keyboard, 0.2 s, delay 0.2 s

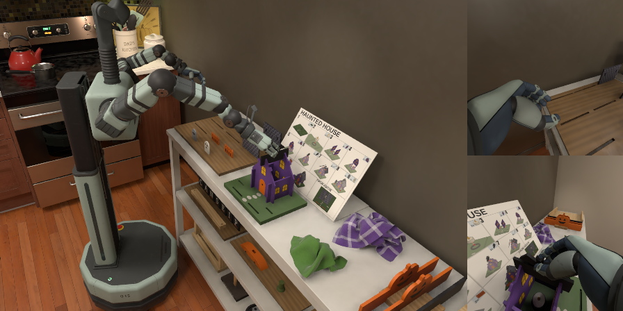R 177 726 1185, 61 71 36, 52 -1 -85, 3, tips 13 32 104, 18 48 104, 2 48 104, -10 56 103. L -161 744 1838, 38 71 -60, -85 0 -53, 28, tips 13 -20 104, 18 -61 105, 3 -61 105, -10 -61 102. Base. Camera 943, 2 54 84, 100 -3 0

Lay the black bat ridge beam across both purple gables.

R> z5 thumb 0 -3 0 index 0 3 0 middle 0 2 0 ring 0 2 0 L> d38 f7 s39 x1
